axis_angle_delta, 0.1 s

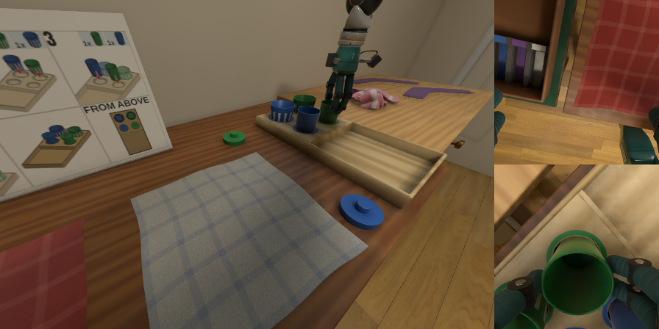R 352 -607 85, 1 0 -100, -64 76 0, 51, tips 0 -35 145, 12 34 146, -12 33 146. L 337 361 218, 0 0 -100, 0 -100 0, 126, tips 0 75 145, 12 -74 147, -12 -74 147. Base. Head -45 38. Camera 168 -61 260, 56 -56 -62, -71 -71 0

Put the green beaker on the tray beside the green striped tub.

right position: 0.0 0.0 -0.2; gripper: 5.4; thumb: 0.0 -0.2 0.0; index: 0.0 0.2 0.0; middle: 0.0 0.2 0.0
left position: 0.0 0.0 0.0
base: 0.0 0.0 0.0
